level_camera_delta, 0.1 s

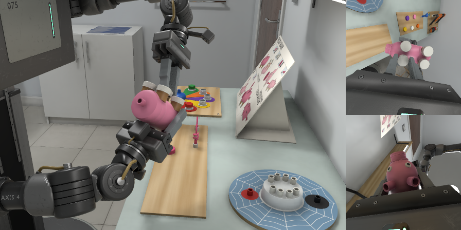R -9 306 722, 53 -42 74, -81 0 58, 65. L -9 263 751, -9 75 -66, -46 -62 -64, 29. Camera 1305, 0 40 92, 100 -1 0

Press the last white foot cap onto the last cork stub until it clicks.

R500500500500500500490 L497506497500500500471
